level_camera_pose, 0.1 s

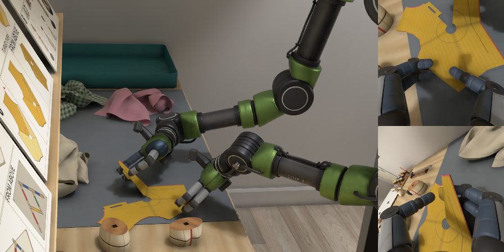R -107 765 1365, -61 35 -71, -47 56 69, 20, tips 0 -19 129, 12 18 130, -12 18 131. L 32 817 1327, -67 74 -5, 18 22 96, 28, tips 0 23 129, 12 -22 131, -12 -22 131. Base. Camera 828, 3 41 91, 100 -6 0
R473691591439535429453556569020t500500500i500500500m500500500 L508704582433574495518522596028t500500500i500500500m500500500 B500500500

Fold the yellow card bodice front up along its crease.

R472692592435539434457553573016t500501500i500499500m500499500 L508705582433574495518523596033t500505503
